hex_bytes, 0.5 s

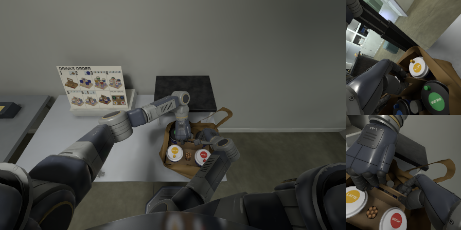R 153 670 281, -20 98 2, 11 0 99, 0, tips 15 40 124, 25 53 125, 6 53 125, -10 42 56, -22 42 51. L 51 672 291, 21 98 -2, 11 0 99, 0, tips 14 -38 124, 27 -50 125, 6 -51 124, -10 -43 56, -22 -42 51. Base. Head 0 56. Camera 883, 0 83 56, 100 0 0

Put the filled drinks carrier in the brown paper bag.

8047FA7E0800800800FFF800800800800800800800800800800800800800800800800800800800800800FFF800800800800800800800800800800800800800800800800800800800800
